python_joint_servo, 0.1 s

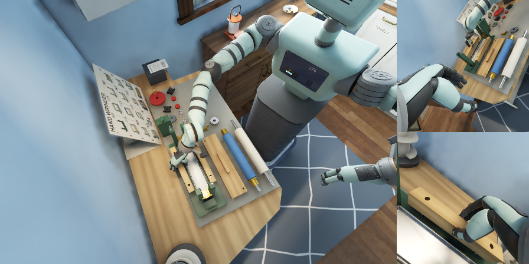R joints 87 28 -70 49 73 -66 87, 732 -90 85, 7 21 -98, 96 -29 0, 20, tips 12 23 104, 16 56 105, 3 56 105. L joints 109 105 -79 113 139 -74 12, 451 313 316, 0 0 -100, -76 65 0, 41, tips 13 -12 105, 18 -66 106, 3 -65 105. Torso joints 213. Base. Camera 798 158 875, -27 -37 -89, -73 68 -6
right.servo_j([1.526, 0.490, -1.222, 0.857, 1.271, -1.149, 1.518])
right.gripper.move(0.020)
right.move_thumb(0.012, 0.023, 0.104)
right.move_index(0.016, 0.056, 0.105)
right.move_middle(0.003, 0.056, 0.105)
left.servo_j([1.899, 1.841, -1.383, 1.978, 2.431, -1.294, 0.217])
left.gripper.move(0.041)
left.move_thumb(0.013, -0.012, 0.105)
left.move_index(0.018, -0.066, 0.106)
left.move_middle(0.003, -0.065, 0.105)
torso.move(0.213)
base.move(0.000, 0.000, 0.000)

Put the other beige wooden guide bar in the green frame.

right.servo_j([1.523, 0.493, -1.225, 0.866, 1.266, -1.156, 1.535])
right.gripper.move(0.005)
right.move_thumb(0.014, 0.050, 0.092)
right.move_index(0.017, 0.038, 0.098)
right.move_middle(0.004, 0.046, 0.101)
